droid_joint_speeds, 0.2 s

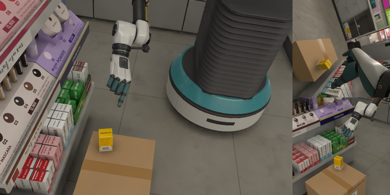R joints 2 59 101 38 -22 -11, 524 -497 440, 30 -31 -90, 88 46 13, 72, tips 15 -12 123, 15 106 124, 6 44 74, -10 40 67, -21 39 60. Torso joints 33. Camera 1239 -376 1146, -72 -1 -70, -11 99 10

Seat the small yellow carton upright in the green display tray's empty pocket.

[0.07, -0.30, -0.11, 0.17, 0.06, -0.59, 0.25, 0.000, 0.000, 0.000, 0.000, 0.000, 0.000, 0.000, 0.000, 0.000, 0.000, 0.000, 0.000, 0.000, 0.000, 0.000, 0.000]
